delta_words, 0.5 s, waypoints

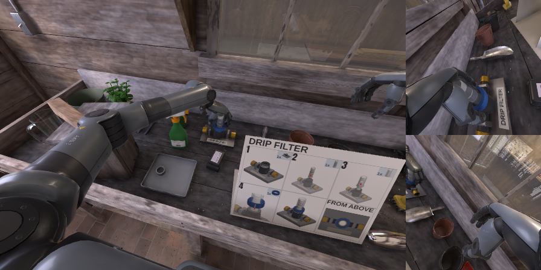R 501 306 404, 0 100 1, -10 -1 100, 55, tips 17 11 124, 27 83 125, 6 83 125, -16 83 121. L 77 542 574, 0 100 0, -96 0 -28, 64, tips 17 -7 124, 27 -88 125, 6 -88 125, -16 -82 122. Base. Head 16 47. Camera 629, 0 73 68, 100 0 0

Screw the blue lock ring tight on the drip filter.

R right 0 open 1t500500500i500500500m500500500r500500500 L right 2 near 3 ccw 50 open 8t500504500i500497500m500497499r499492500 B500500500
